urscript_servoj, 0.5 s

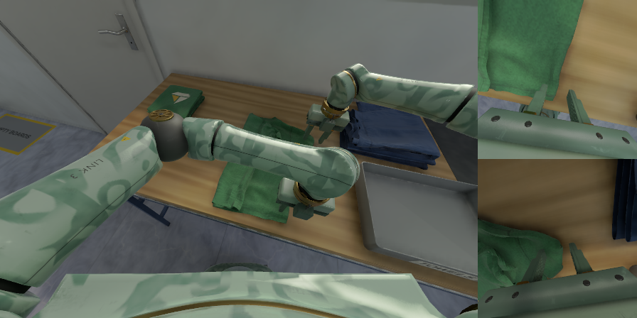R joints 96 45 -100 85 -115 89 30, 558 -272 32, 2 6 -100, -28 -96 -6, 46. L joints 85 -15 -95 94 113 -111 -50, 296 -142 31, 0 3 -100, -28 -96 -3, 39. Torso joints 285. Base. Head 0 55. Camera 160 0 469, 57 0 -82, 0 -100 0
servoj([1.6789, 0.7840, -1.7493, 1.4752, -2.0100, 1.5455, 0.5164]) # right
rq_move(149) # right
servoj([1.4882, -0.2616, -1.6588, 1.6343, 1.9714, -1.9455, -0.8811]) # left
rq_move(164) # left
set_torso([0.285])
set_base([0.000, 0.000, 0.0000])
set_head([-0.0005, 0.9608])

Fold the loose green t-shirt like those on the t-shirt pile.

servoj([1.6408, 0.7756, -1.7486, 1.4572, -2.0164, 1.5067, 0.5259]) # right
servoj([1.4456, -0.2594, -1.6830, 1.6162, 1.9163, -1.9226, -0.9035]) # left
set_base([0.000, 0.000, 0.0003])
